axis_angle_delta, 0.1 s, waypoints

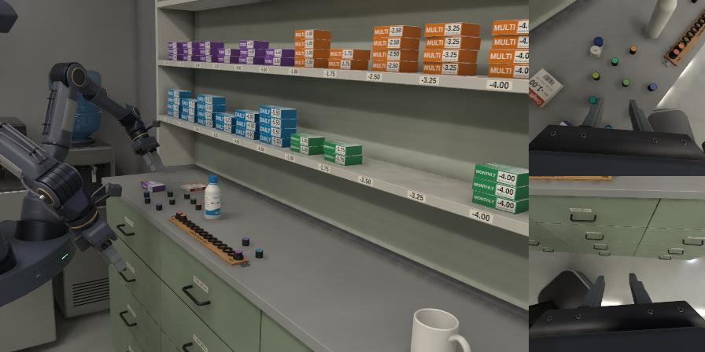R 488 -276 96, 32 38 -87, 76 -65 0, 42. L 301 545 130, 53 -12 -84, -20 -98 1, 42. Camera 941 -1275 548, -12 97 -23, 99 13 4

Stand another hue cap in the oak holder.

right position: 0.0 -0.1 0.0; rotation: 0.08 0.09 -0.99 0.3
left position: -4.1 6.7 -2.0; rotation: 0.19 0.45 0.87 4.6
